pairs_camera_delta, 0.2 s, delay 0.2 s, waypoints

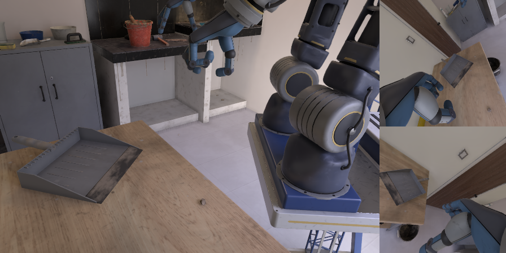R -33 -275 802, -2 89 45, -100 -4 5, 81, tips 13 -10 103, 18 89 104, 3 90 105, -11 90 102. L 33 -92 510, -2 89 46, 95 16 -27, 16, tips 13 -20 90, 14 -59 91, 5 -37 63, -9 -34 55. Camera 451, 2 -89 -45

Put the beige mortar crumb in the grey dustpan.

R: position x=+0 y=+4 z=+2 | L: position x=+0 y=+4 z=+2 rotation rx=+0.1 ry=-0.6 rz=-0.6 grip=-1 thumb thumb_x=+0 thumb_y=+0 thumb_z=+0 index index_x=-1 index_y=+0 index_z=+0 middle middle_x=+0 middle_y=+0 middle_z=+0 ring ring_x=+0 ring_y=+0 ring_z=+1
